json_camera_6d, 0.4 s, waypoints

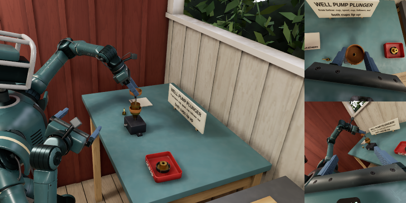R -226 62 889, 21 -38 90, 88 48 0, 110. L -75 -51 1266, 54 72 44, 10 47 -88, 53. Base. Camera 748, 5 -89 -46
{"right": {"position": [-0.226, 0.062, 0.889], "rotation": [0.429, -0.795, -0.430, 0.880, 0.476, -0.002], "gripper": 0.110}, "left": {"position": [-0.075, -0.051, 1.266], "rotation": [0.837, -0.517, -0.179, 0.099, 0.465, -0.880], "gripper": 0.053}, "base": [0.000, 0.000, 0.000]}

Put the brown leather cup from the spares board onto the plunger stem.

{"right": {"position": [-0.226, 0.062, 0.889], "rotation": [0.429, -0.795, -0.430, 0.880, 0.476, -0.002], "gripper": 0.110}, "left": {"position": [-0.075, -0.045, 1.271], "rotation": [0.837, -0.518, -0.179, 0.099, 0.464, -0.880], "gripper": 0.051}, "base": [0.000, 0.000, 0.000]}
